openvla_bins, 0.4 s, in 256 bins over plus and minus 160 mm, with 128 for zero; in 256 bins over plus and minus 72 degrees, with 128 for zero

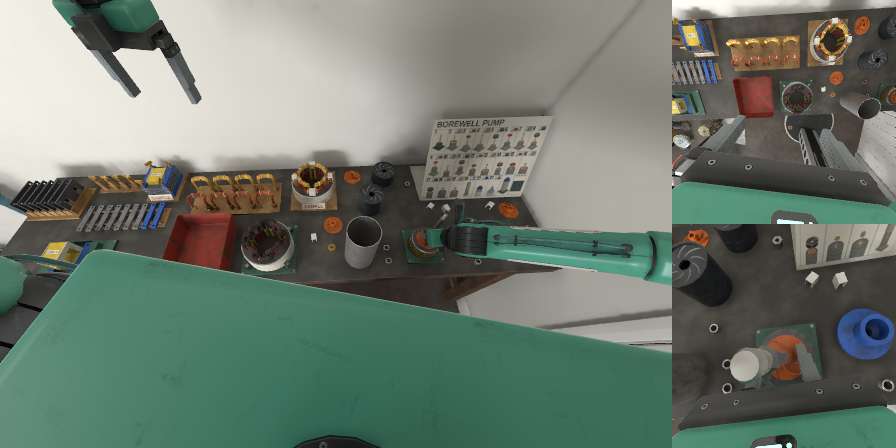R 311 35 739, -5 -1 100, 99 -9 5, 36. L -307 -234 394, 0 50 86, 98 15 -9, 110. Base. Camera 749, 0 -50 -86

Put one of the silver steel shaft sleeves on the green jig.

128 97 73 135 122 120 83 128 128 128 128 128 128 255 128 128 128
